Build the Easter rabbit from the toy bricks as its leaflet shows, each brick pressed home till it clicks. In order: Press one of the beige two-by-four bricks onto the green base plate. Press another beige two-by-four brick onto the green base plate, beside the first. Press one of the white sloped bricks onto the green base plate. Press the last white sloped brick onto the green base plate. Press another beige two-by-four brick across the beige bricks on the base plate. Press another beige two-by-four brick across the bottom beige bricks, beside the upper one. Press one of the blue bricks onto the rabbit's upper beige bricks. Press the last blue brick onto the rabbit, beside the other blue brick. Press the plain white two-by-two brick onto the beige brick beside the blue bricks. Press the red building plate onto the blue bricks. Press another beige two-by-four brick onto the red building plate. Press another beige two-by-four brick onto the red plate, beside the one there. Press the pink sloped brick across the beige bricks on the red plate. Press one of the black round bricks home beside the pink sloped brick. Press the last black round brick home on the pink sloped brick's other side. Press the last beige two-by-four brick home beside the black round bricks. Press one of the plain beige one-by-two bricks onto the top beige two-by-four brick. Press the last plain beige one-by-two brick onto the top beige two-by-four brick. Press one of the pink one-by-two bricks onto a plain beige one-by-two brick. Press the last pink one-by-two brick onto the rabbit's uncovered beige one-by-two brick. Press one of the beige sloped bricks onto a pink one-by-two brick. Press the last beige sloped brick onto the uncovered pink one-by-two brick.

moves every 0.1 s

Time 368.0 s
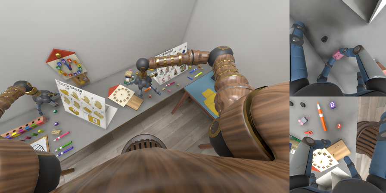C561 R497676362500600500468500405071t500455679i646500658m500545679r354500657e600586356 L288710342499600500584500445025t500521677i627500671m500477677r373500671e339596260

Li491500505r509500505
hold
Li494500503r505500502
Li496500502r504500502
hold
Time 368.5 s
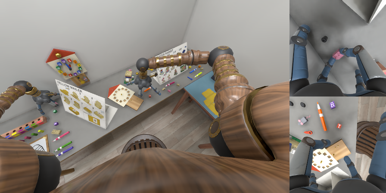C561 R497676362500600500468500405071t500455679i646500658m500545679r354500657e600586356 L288710342499600500584500445025t500521677i617500677m500477677r383500677e339596260

hold
L502497499
L502495499
L501488499
L501481499
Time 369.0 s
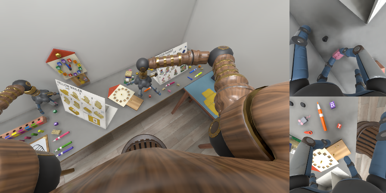C561 R497676362500600500468500405071t500455679i646500658m500545679r354500657e600586356 L288707342499600500584501445025t500521677i616500677m500477677r384500677e338595259

L500473499
L501466499e494483496
L501458499e493476494
L501451499500500499500e493473495
L502447500e494472496
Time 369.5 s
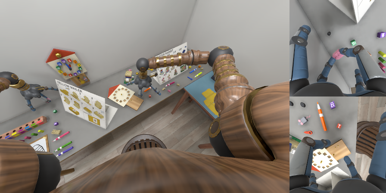C561 R497676362500600500468500405071t500455679i646500658m500545679r354500657e600586356 L288685342499600500584501445025t500521677i616500677m500477677r384500677e334583253

L502445500e495471495
L502444499500503500500e495471497
L503444499500506499500e497472497
L507445501500510499500e499473497
Re497498501 L512447502500514500500e499474499
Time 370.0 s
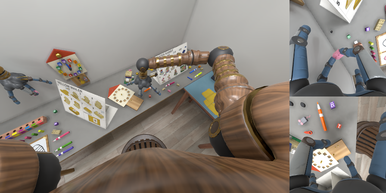C561 R497676362500600500468500405071t500455679i646500658m500545679r354500657e600587356 L290656343499600501576501435025t500521677i616500677m500477677r384500677e331566247

L518452503499516500500e501475499
L525458504499517499500e501479502
L533464507500518499500e501482501
L539472507500519500500e501485502
L543483507499519500500e502490504
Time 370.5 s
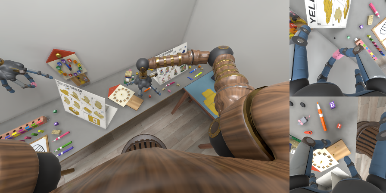C561 R497676362500600500468500405071t500455679i646500658m500545679r354500657e600586356 L307636346499600500550501413025t500521677i616500677m500477677r384500677e331553244

L546490509499518499500e502496508
L548495510500518499500e502498510
L548497510500518499500e502499512
L548498510500518500500e502501514
L548498510500518500500e503500517
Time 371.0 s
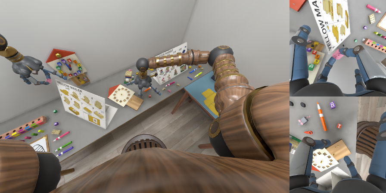C561 R497676362500600500468500405071t500455679i646500658m500545679r354500657e600586356 L333634353499600500516501401025t500521677i616500677m500477677r384500677e332550247

L547500510499518499500e504501520
L547500511499518499500e504504520
L547501512500518499500e505504523
L547503512500518500500e506504525
L546505514500518500500e508506530
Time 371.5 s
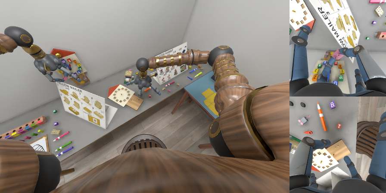C561 R497675362500600500468500405071t500455679i646500658m500545679r354500657e599586356 L358635360499600500481500402025t500521677i616500677m500477677r384500677e334550258

L545507517500518499500e509507531
L544509519500518499500
L542510520500517500500
L541512522500518500500
L540513523500518500500e517510537
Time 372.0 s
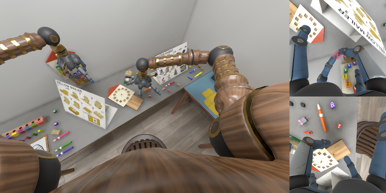C561 R497675362500600500468500405071t500455679i646500658m500545679r354500657e599586356 L381642372499600499448499415025t500521677i616500677m500477677r384500677e339555276

L539515523500518500500e520510539
L538514525501518500500e520513536
L538515525501518500500e522515536
L537516524500518500500e524514535
L537516525501518500500e526514535
